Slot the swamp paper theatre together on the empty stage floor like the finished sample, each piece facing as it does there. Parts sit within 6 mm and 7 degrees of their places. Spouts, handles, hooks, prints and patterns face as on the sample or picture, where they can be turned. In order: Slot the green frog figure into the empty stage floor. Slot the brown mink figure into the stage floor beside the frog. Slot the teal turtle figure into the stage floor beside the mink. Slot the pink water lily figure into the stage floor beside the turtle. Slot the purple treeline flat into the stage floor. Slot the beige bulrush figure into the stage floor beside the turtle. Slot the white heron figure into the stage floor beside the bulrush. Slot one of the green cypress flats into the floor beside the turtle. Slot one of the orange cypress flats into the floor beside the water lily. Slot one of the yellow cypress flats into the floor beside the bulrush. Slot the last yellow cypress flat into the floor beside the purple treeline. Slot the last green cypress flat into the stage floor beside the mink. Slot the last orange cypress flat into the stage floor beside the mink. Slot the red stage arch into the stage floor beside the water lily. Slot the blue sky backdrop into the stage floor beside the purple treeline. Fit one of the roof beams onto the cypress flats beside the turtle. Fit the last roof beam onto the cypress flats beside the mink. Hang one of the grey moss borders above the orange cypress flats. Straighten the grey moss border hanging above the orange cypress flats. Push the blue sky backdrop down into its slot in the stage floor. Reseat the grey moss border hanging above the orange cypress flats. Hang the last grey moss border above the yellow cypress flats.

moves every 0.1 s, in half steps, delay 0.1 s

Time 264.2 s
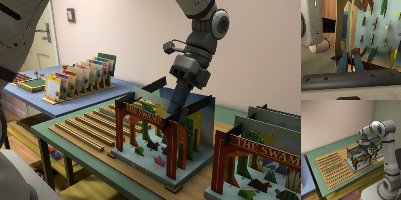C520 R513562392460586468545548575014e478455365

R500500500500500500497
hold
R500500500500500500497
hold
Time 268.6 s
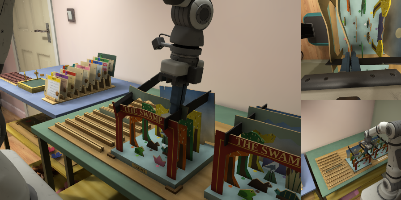C520 R515563394487599499564509576003e465445352

R501502501505500494500
R503500500505500494500
R501500499505502494500
R501500501505502494500
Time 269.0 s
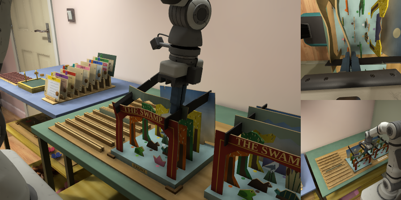C520 R515563394489599503564505577003e464444351

R501500501505500494500
hold
hold
R500502500
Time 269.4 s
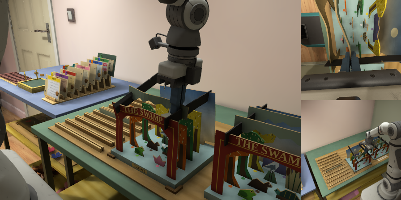C520 R515563394492600506564500577003e462443350

R500502500500502500500
hold
R500502500501500501500
hold
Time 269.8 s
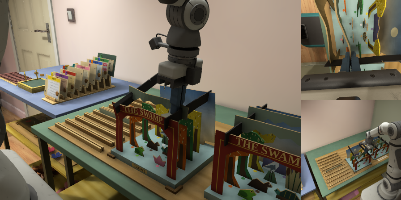C520 R515563394492599506565500576003e462443350

R499504499501500501500
R500504500503502503500
hold
R499504501
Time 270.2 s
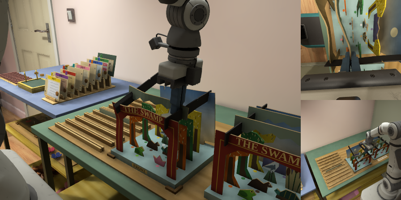C520 R515563394492599507565500576003e462443350

R497506500502500504500
hold
hold
hold
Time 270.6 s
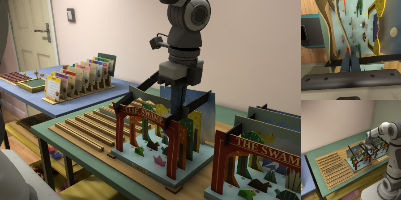C520 R515563394491599508565500576003e463443350

hold
R497504500
R497504500501500501500
R497502500500500500500
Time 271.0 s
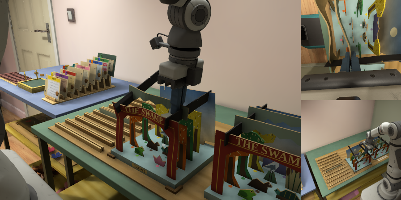C520 R515563394491599508565500576003e463443350

hold
R500500500499500499500
hold
hold
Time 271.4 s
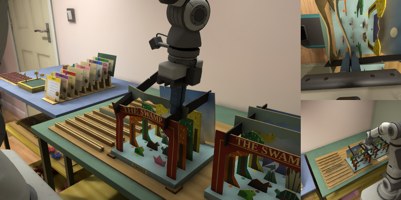C520 R515563394491599507565500576003e462443350

hold
hold
hold
hold
R501498501499500499500
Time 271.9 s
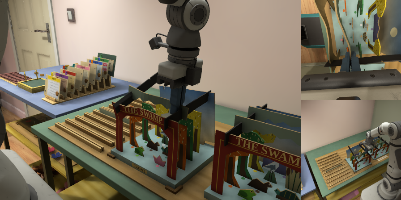C520 R515563394492599507565500576003e462443350

hold
R500498500
R499498499499500499500
hold
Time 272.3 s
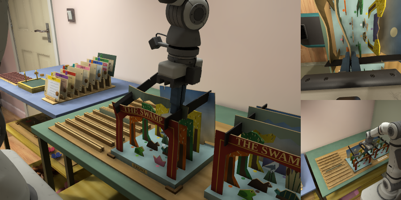C520 R515563394492600506565500576003e462443350

R500498500
hold
hold
hold
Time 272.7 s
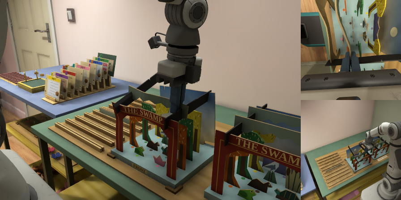C520 R515562394493600506565500576003e461443350

hold
R500500500
hold
R500498500
hold
R500498500500500497500
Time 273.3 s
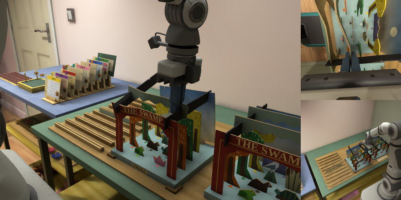C520 R515562394493600506565500576003e461443350

R500498500
R500498500
hold
hold
R500498500499500501500
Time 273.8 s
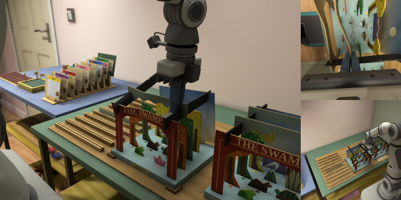C520 R515562394494600505565500576003e461443349

hold
R500500500500500503500
hold
R500500500500498503500
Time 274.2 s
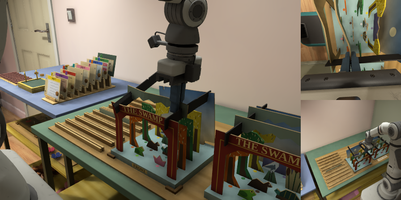C520 R515562394493600505565501576003e461443350

hold
hold
hold
R499500499501500501510
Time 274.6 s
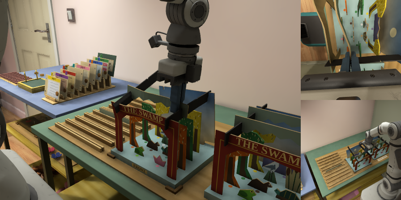C520 R515562394492600505564502577003e462443350

R499500499501500501506
hold
R500498500
R500498500500500500497
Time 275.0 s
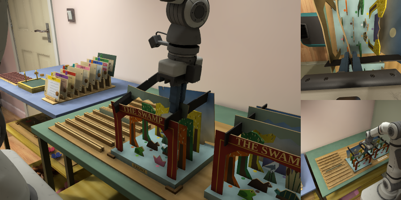C520 R515562394492599505564501577008e462443350

hold
R500502500500500500505
hold
hold
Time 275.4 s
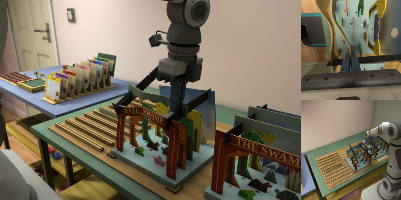C520 R515561394491599505564502577003e462443350

hold
hold
R500498500499500499497
hold
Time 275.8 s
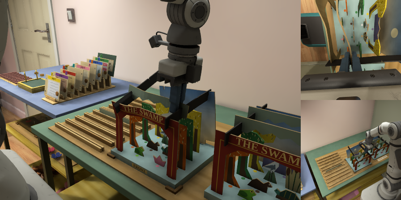C520 R515562394491599505564502577006e462443350

hold
hold
hold
hold
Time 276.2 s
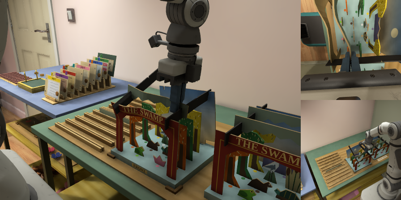C520 R515562394492600504564502577003e462443350

R500500500500502500506
hold
R500500500500502497500
hold
